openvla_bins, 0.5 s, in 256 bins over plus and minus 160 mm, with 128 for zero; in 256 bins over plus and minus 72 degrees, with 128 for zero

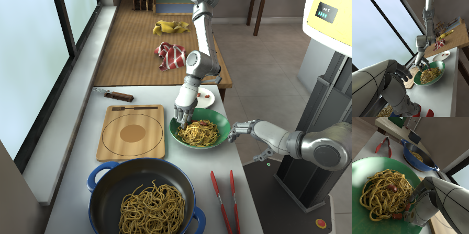R 42 21 1007, -2 75 66, -48 57 -67, 16, tips 15 28 133, 16 75 135, 7 47 80, -11 44 71. L 206 84 747, -33 50 80, 67 72 -17, 69, tips 12 -8 134, 25 -94 135, 6 -94 135, -12 -94 131. Base. Camera 705, 2 -76 -65

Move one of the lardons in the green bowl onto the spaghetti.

128 128 128 128 128 128 17 129 133 128 128 122 128 128 128 128 128 128 128 128 128 128 128 128 128 170 128 128 128 128 128 128 128 128 128 128 128 128 128 128 128
